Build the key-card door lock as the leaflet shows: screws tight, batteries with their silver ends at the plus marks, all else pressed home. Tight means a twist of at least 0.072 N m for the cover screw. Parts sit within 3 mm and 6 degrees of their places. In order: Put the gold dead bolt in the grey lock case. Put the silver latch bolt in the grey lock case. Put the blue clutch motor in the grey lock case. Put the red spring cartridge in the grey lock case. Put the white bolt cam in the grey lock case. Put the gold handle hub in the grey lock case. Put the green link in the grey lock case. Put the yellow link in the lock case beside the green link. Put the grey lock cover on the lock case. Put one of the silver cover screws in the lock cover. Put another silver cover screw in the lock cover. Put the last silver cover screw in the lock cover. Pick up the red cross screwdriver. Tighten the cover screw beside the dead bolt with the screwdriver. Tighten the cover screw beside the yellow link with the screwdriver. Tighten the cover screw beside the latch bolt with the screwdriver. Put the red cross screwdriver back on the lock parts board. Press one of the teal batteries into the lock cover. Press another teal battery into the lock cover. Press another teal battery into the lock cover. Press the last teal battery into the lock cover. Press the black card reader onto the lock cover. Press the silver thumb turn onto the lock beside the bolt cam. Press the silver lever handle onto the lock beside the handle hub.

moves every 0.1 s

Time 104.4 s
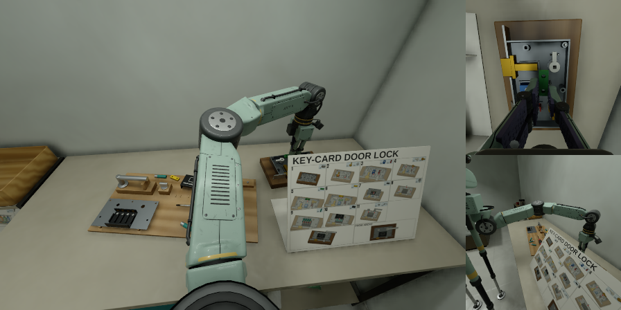C541 R564620393500600499482501598013e492557336

R524513517e532513503
R508514508e511509502
R500510503e499505501
R499504501
hold
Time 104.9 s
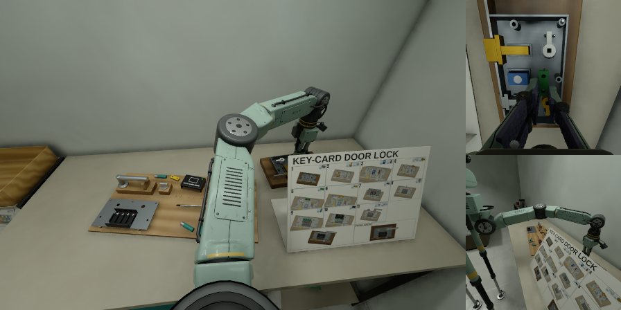C541 R569624396500600500481500598013e501561337

hold
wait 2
R500503501500499501500
R500506501500499502500
R500508500
R500508500
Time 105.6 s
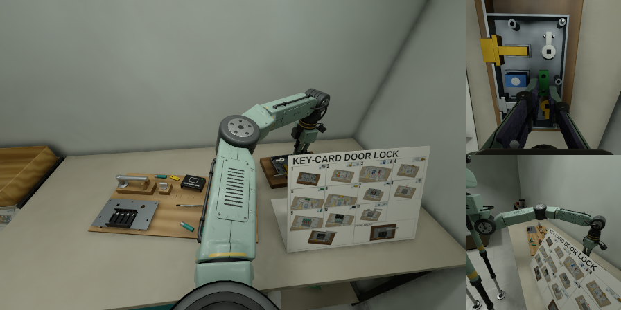C541 R569626397498600500480500598013e502562337

R500509500
R501510500
R501510500
R500508500
R500505500
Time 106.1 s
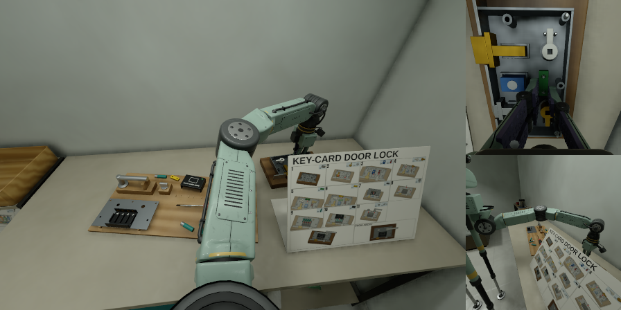C541 R569630397499600500480500598013e502564337

hold
hold
R500502500
R500498500
R500492500
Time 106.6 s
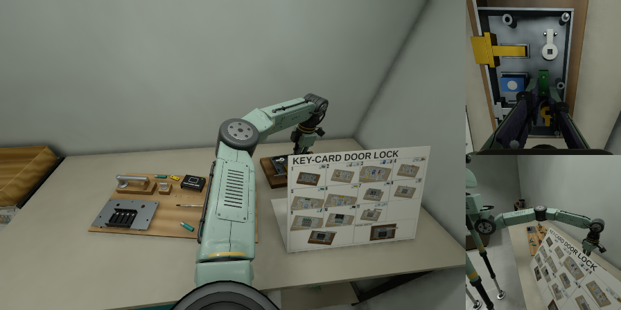C541 R569630397498600500480500598013e502564337

R500487500
R500487500
R500491500
R500495500e502493499
Re502497500
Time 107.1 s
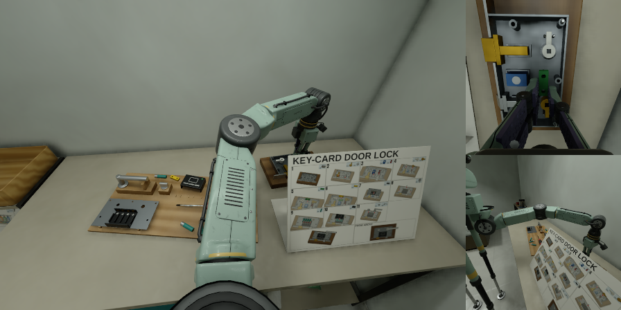C541 R569625397498600500480500598013e502561337

hold
R500501500499500500500
hold
R500500500
hold
R500504500
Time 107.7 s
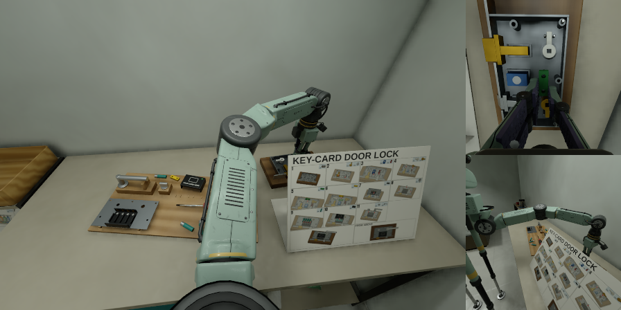C541 R569625397498600499480501598013e503562337

R500508499
R500511499
R500512500
R500511500
R500510500
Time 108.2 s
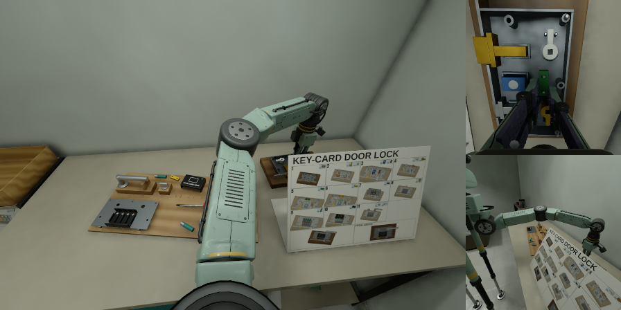C541 R569630396498600499480501598013e502564337

hold
R501503500
hold
hold
R501502500500500500510
R501502500500500500506
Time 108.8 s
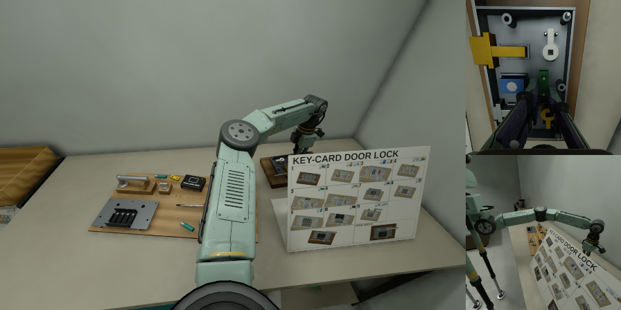C541 R569631397498600499480500598015e502565337

R501501500
hold
R501497500
R501491500e502492499
R500479500
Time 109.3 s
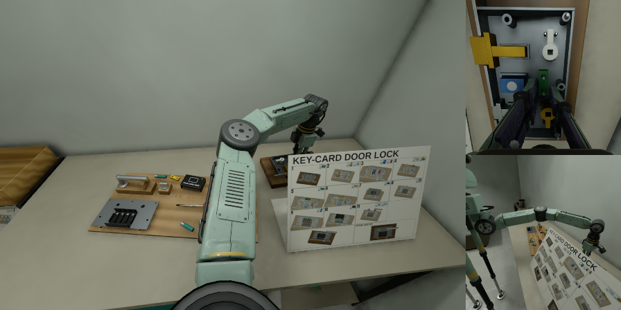C541 R569630396498600499480501598019e502564337

R498466499
R487465498500502500500
R473472496500504500500
R457484493500506500509e456484495
R445495491500508500500e444487492
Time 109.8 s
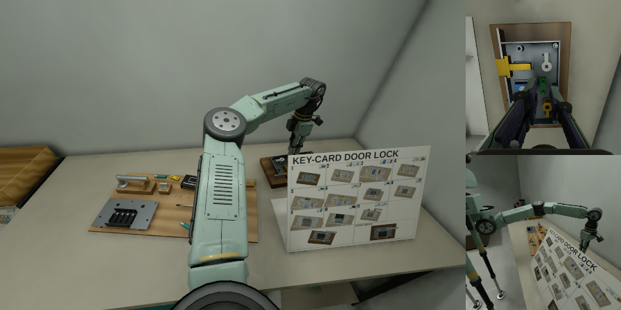C541 R559616395498600500485500599020e491555335

R438503490500509500500e440493489
R435506490499509500500e440497485
R435506489499509500500e444498482
R435505489499509500500e446499478
R436505489499510500500e450501476
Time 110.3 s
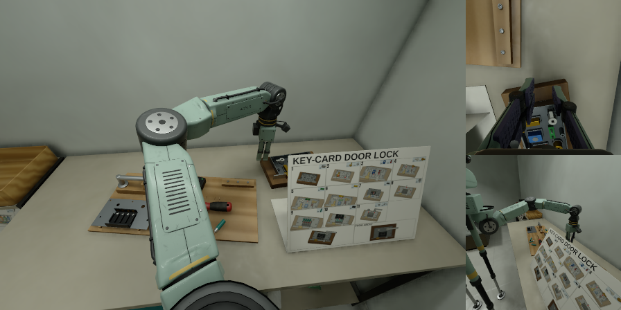C541 R526618389498600501502499600028e461553327

R435506489499510500500e452502473
R437505490499509500500e457504473
R435505490499509500500e458503469
R435505489499509500500e462503469
R436506489499509500500e465505468
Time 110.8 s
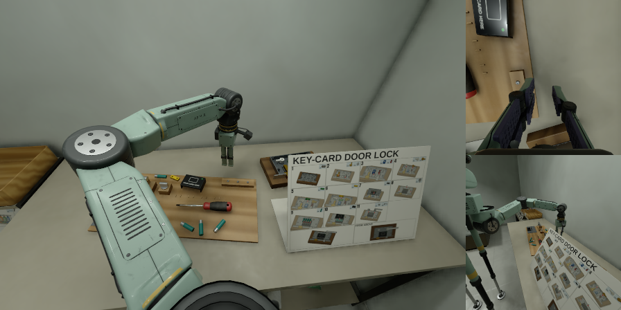C541 R492620384499600501519500598028e438554312

R435505489499509500500e468505467
R437505489499509500500e473504469
R437505489500509500500e475506469
R436505489500509500500e477507469
R440507490500509500500e482508475
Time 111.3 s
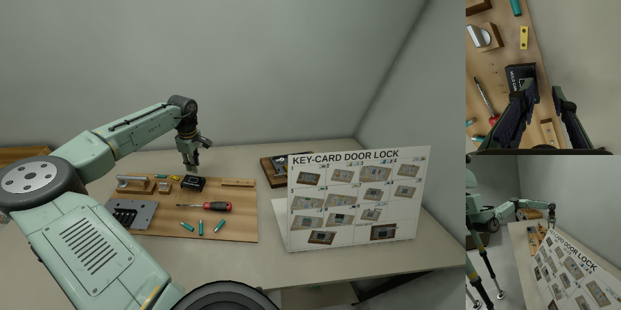C541 R458623378500600500535499594028e423557294

R450512492499508500500e487509481
R465516494499505500500
R482516497
R495512499
R499506500500500501500
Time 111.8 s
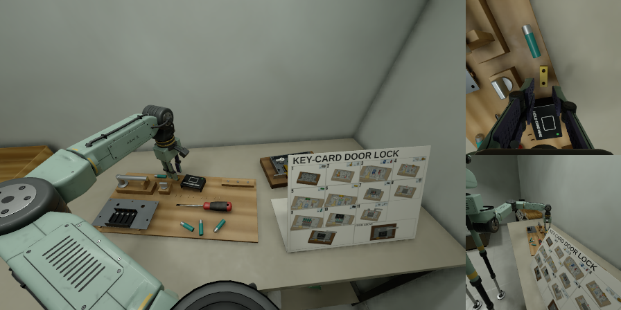C541 R442630375501600499542500591028e418562288

hold
hold
R501503501
R501507501
R500512500
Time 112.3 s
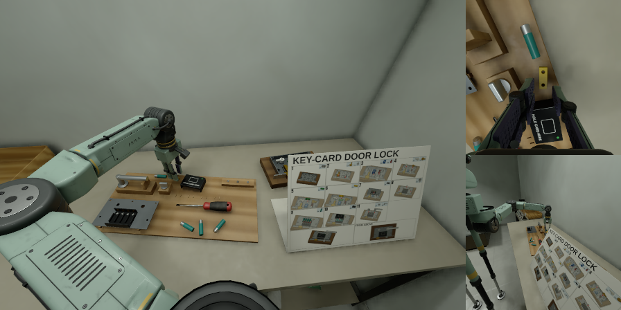C541 R442631375500600500542500591028e418563289

R500514500
R500513500
R500510500
R500505500
R500501500501500500478
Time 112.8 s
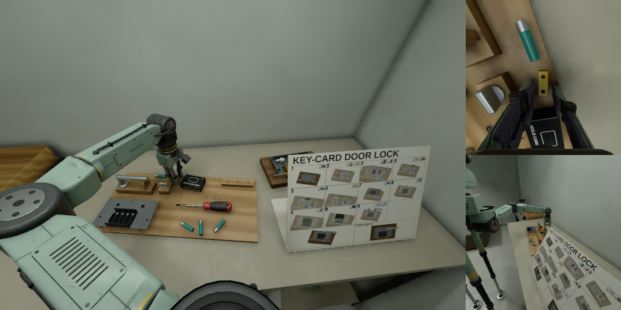C541 R442637375500600499542500591028e418566289

hold
hold
hold
hold
hold
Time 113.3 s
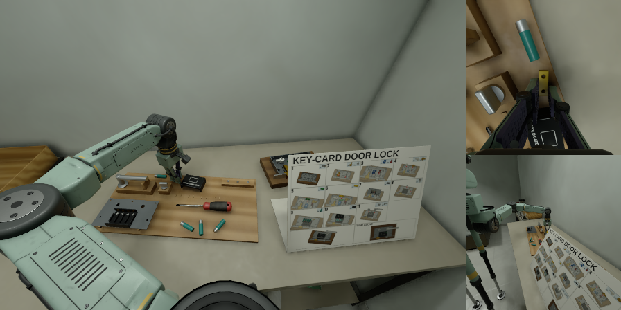C541 R442637375500600500542500591014e418566289

hold
hold
R500499500
R500494500
R501487500e502490502
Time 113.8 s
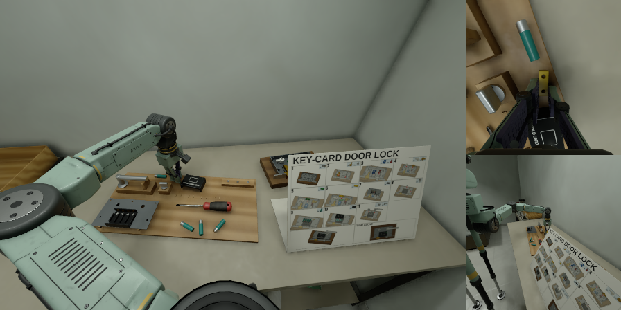C541 R442636375500600500542500591013e418566289

R507477501e504483503
R517470503
R534475506499496500500
R549485509499492500500
R558493510500490500500e518492526
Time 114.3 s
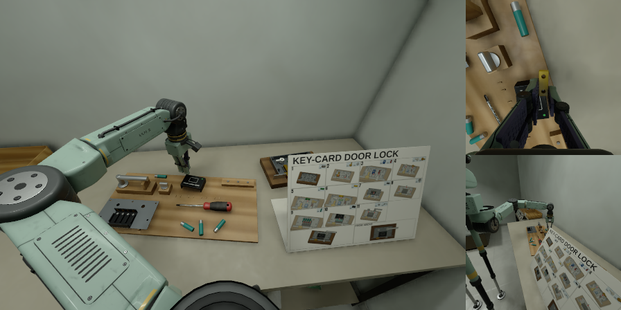C541 R456625378500600500537500593013e422559294

R560495510500491500500e521491527
R561495510500491500500e524494530
R561497510500491500500e526496530
R560497510500491500500e528496529
R562496510500491499500e531497530
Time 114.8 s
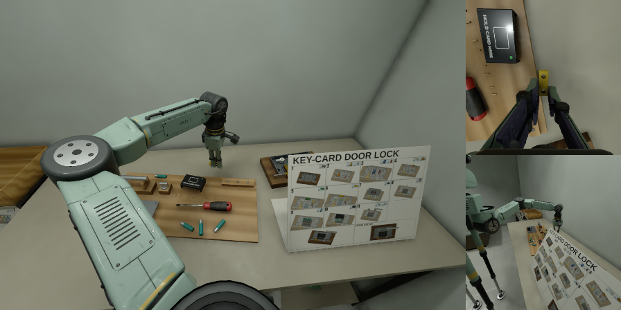C541 R487622383499600500521501598013e435556310

R561496510501492499500e533497529
R559497510501492500500e536498528
R561497510500491500500e540498527
R561496510500491500500e543499526
R561496510501492499500e544501524
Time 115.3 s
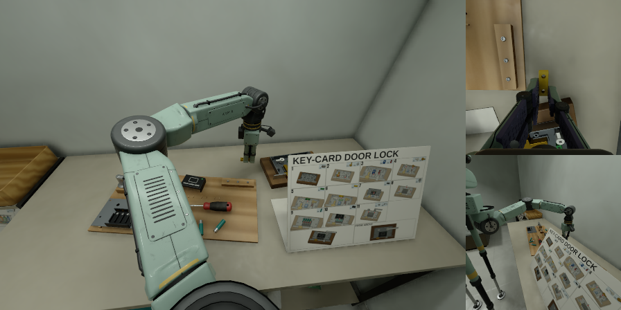C541 R519621388499600499505501600013e456555325

R560496510501492499500e546501521
R560496510501491500500e550501519
R561496511501491500500e553503517
R560496511501491500500e555505514
R558498510500492499500e556505510
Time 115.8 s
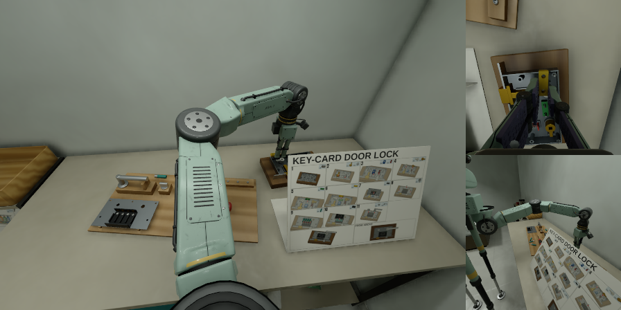C541 R551619394499600499489501599013e483556335

R551503508501493499500
R539509507501494500500
R523512504
R509513502
R500508501
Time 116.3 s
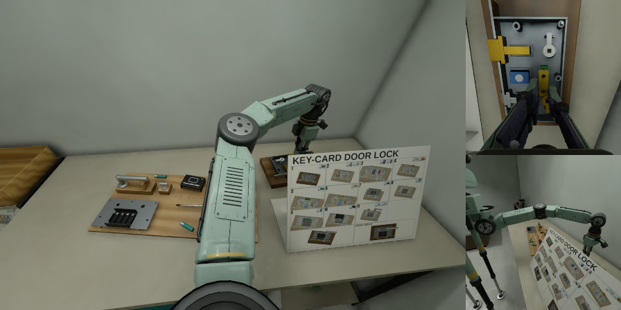C541 R569623396500600499480501598013e501561337

hold
hold
hold
R500504501
R500507501500499501500
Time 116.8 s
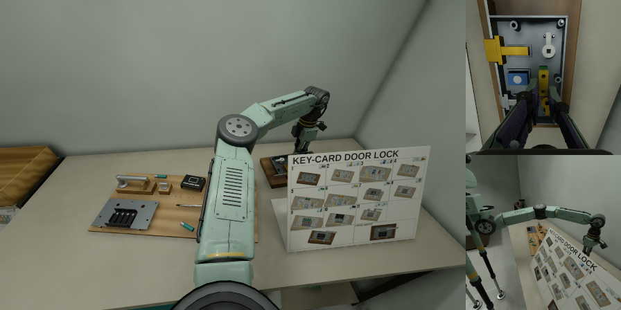C541 R569624397500600500481500598013e501561337

R500510500
R500511500
R500511500
R500508500
hold
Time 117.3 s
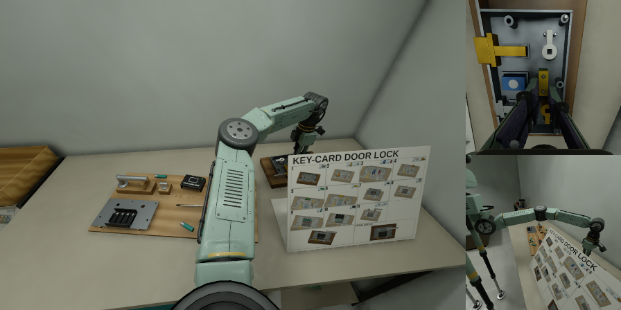C541 R569629397499600500480500598013e501564337

hold
hold
R500501500
R500501500500500500510
R500501500500500500505
hold
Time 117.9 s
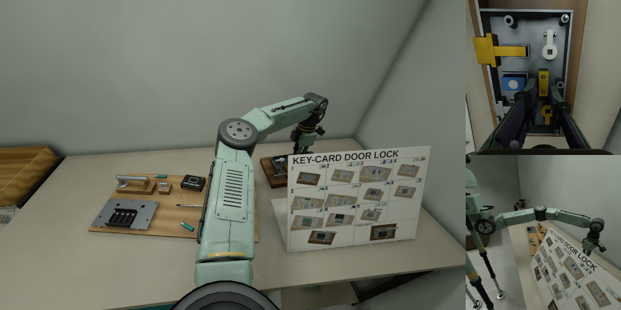C541 R569629397499600500480500598018e501564337

hold
R500496500
R500490500e501492499
R497479499e498486498
R493467497e493482497
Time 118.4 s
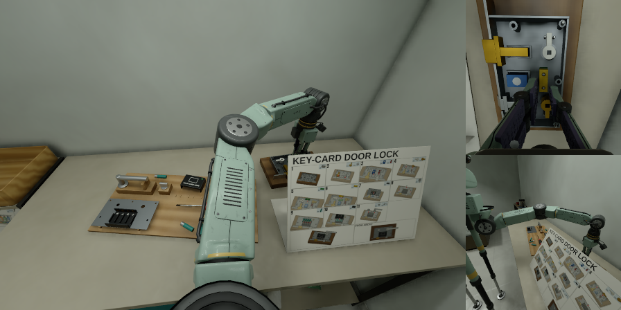C541 R568623396499600500480500598018e501561337

R486466494500505500500e483482496
R479477492500514500500e475485496
R470490488500521500540e463491496
R461498484499526500540e454494494
R453502481499530500540e447495490
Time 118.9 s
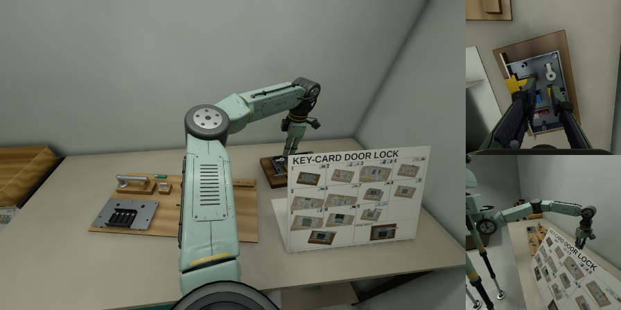C541 R553615390499600500513500599026e485554334

R444503478499534500540
R440503476499536500540
R439503475499537500533e440502476
R439503475499537500500e442502471
R438503475499537501500e446503468
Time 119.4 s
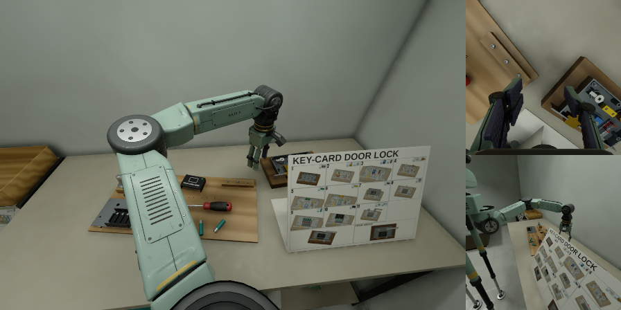C541 R522616377500600501571499571070e453554323

R437504475499537501500e449506465
R437504475499538500500e451509461
R438503475499538500500e454511458
R438503475499537501500e459512457
R439504475499537501500e463510454
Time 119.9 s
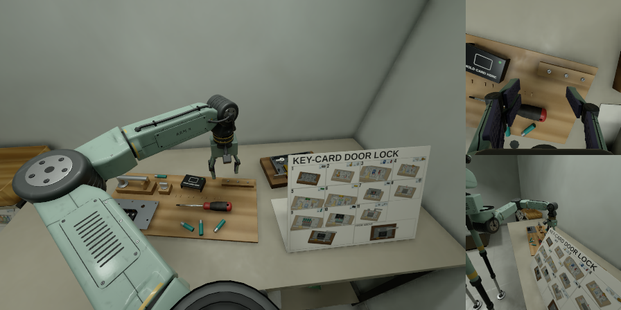C541 R489618364500600501599500510072e427559302

R438504475499537500500e467511452
R438503476499537500500e471512451
R439503476499537501500e476511452
R439503475499537501500e480512452
R438503474499537501500e483512451
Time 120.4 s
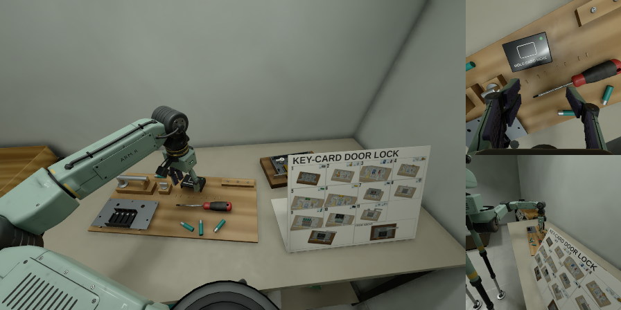C541 R456619351501600501584500445072e412565275

R438503475499537501500e487513454
R439503476500537501500e491509456
R438503475499538500500e493509456
R438503475499538501500e496508461
R443503477500535501500e498508466
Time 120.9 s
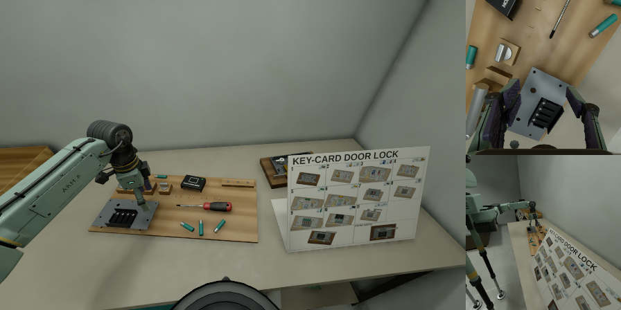C541 R424621338500600500532500405072e408571252

R446503478500532501500e500505472
R455504482500527501500e500504479
R468510487499522501500
R479513492500515501500
R490517496
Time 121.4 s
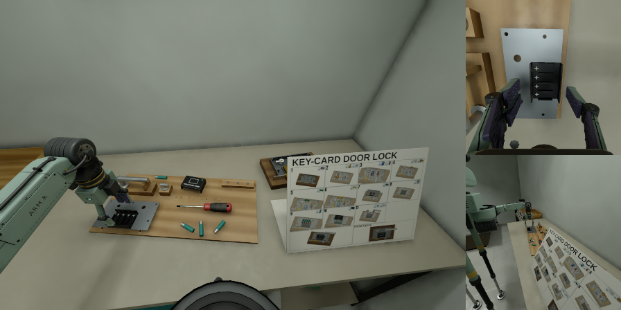C541 R406627331500600500493500400072e407576241

R496512499
hold
R500501500500500500500
hold
hold
R503505499
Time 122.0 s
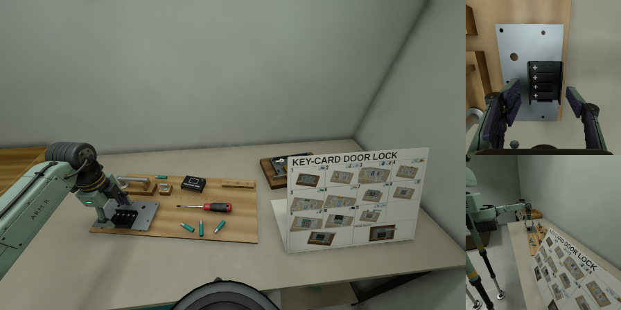C541 R405630330500600500493500400072e408578241

R505510497
R504513498
R501513499
R500509500
R500503500500500500475
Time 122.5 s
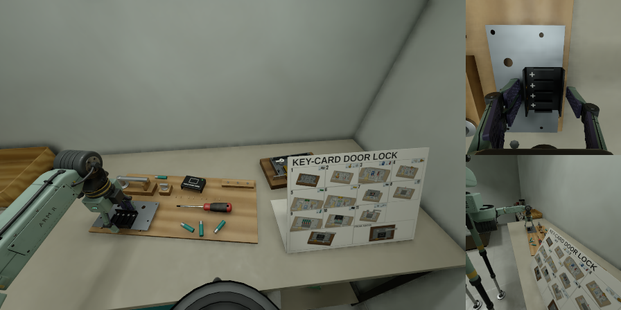C541 R407635330500600500493500400072e408581240

hold
hold
hold
hold
hold
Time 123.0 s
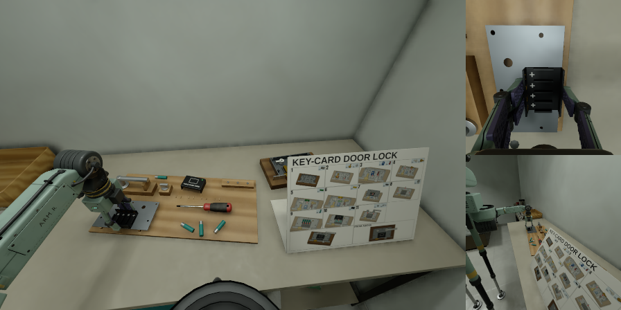C541 R407635330500600500493500400057e408581240

hold
hold
R500499500
R500494500
R500485500
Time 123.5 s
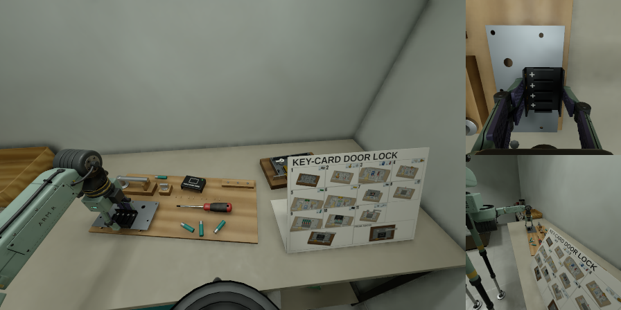C541 R407634330500600500493500400057e408581240

R501470500e499483501
R506458502e499477504
R523460508e500479511
R541471515500498500500e499484519
R554485519500497500500e500489527
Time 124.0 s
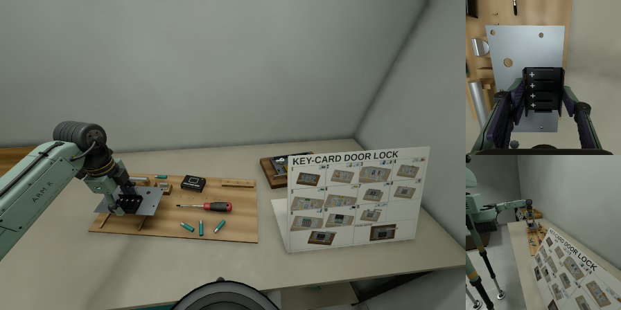C541 R419617334500600500495500400057e408572244

R560491521501497500500e500492530
R561498520500497500500e502497536
R562497522500497499500e504495541
R561498521500497499500e506495542
R562497521501498499500e510492546
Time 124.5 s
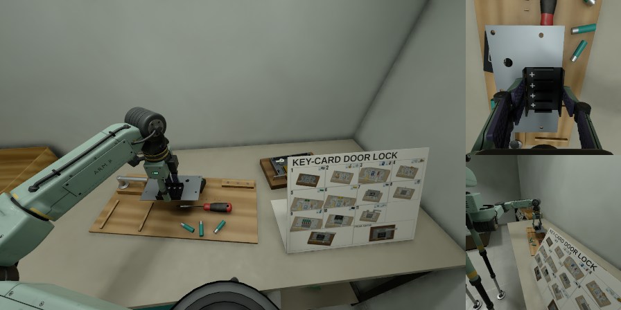C541 R451616345500600500500500400057e409569264

R562497521501498500500e512492546
R560497521501497500500e516492548
R561498521500497499500e520493550
R560497521500497499500e524494550
R561497521501497500500e528493549
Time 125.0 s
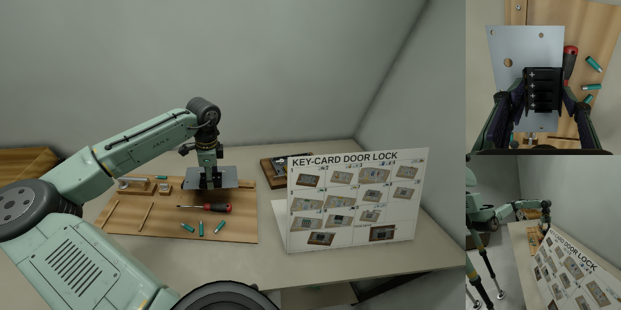C541 R484615356500600499506499400057e419564290

R560497521501497500500e532492547
R561497521e536492546
R562497521501498499500e540495545
R561497521501497499500e543497542
R562497521501497499500e547495539
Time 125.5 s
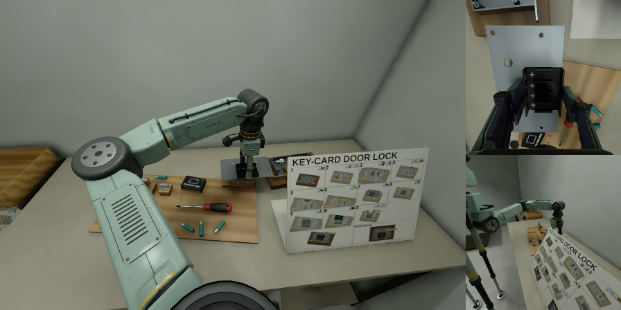C541 R516614367500600499511499401057e439561315

R562496521501497500500e551494536
R562496521501497500500e554497533
R561496522501497499500e554499528
R561497522501497499500e558499525
R561497522501497500500e560499520
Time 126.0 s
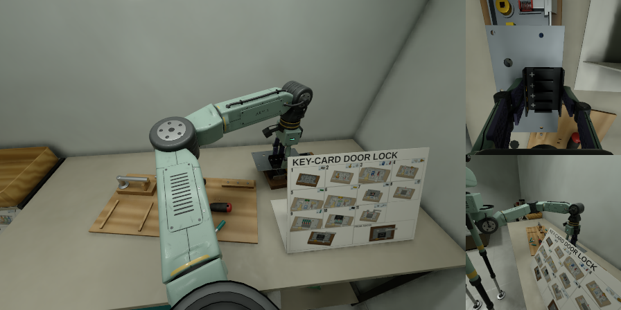C541 R549613378500600499516499401057e468560331

R559499521502497500500e561499516
R548508517e548505510
R535517513501499499500e535512507
R517520507501499499500e516513504
R505517504e504509502
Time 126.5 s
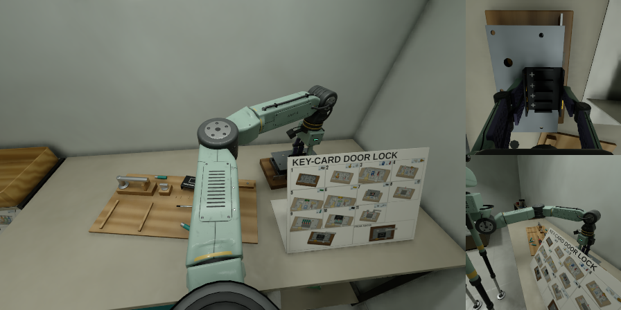C541 R568620385500600500519500402057e491564337

R499508501e499504501
Re499498500
hold
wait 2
R500499500
R500501500
